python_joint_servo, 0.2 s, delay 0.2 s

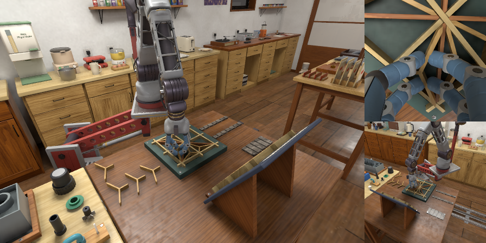R joints 77 30 118 2 33 -69, 408 -461 848, 2 3 -100, 98 -17 1, 1, tips 19 -6 147, 18 11 147, -18 8 147, -18 -8 146. Torso joints 368. Base. Camera 356 -1079 1335, 10 86 -50, 99 -13 -2
arm.servo_j([1.348, 0.520, 2.060, 0.042, 0.584, -1.208])
arm.gripper.move(0.001)
arm.move_thumb(0.019, -0.006, 0.147)
arm.move_index(0.018, 0.011, 0.147)
arm.move_middle(-0.018, 0.008, 0.147)
arm.move_ring(-0.018, -0.008, 0.146)
torso.move(0.368)
base.move(0.000, 0.000, 0.000)

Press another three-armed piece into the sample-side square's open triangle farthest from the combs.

arm.servo_j([1.352, 0.524, 2.066, 0.059, 0.570, -1.226])
arm.gripper.move(0.000)
arm.move_thumb(0.019, 0.008, 0.140)
arm.move_index(0.019, -0.011, 0.136)
arm.move_middle(-0.017, -0.012, 0.137)
arm.move_ring(-0.017, 0.011, 0.136)
